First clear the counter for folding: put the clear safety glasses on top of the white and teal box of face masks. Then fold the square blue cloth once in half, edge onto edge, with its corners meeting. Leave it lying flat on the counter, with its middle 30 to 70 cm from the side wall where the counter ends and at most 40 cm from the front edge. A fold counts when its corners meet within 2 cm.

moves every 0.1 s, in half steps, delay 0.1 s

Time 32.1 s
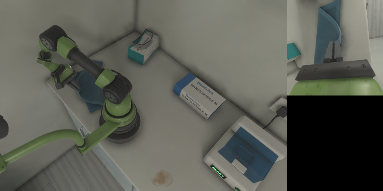C556 R436687383556582488429540442003

R525492463497450489500
R529492464495450490500
R533492465497450492500
R535492467497450492500
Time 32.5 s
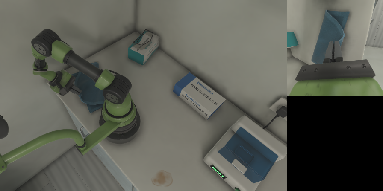C556 R439685377562578503451542424003

R538494469497450492500
R541496472497450492500
R542498473498450493500
R544502478498450493500
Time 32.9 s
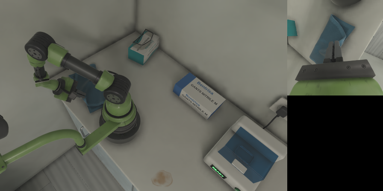C556 R445684372562576520476543413003

R541504481498454496500
R539506484498460496500
R530506487498466496500
R525504490500474497500
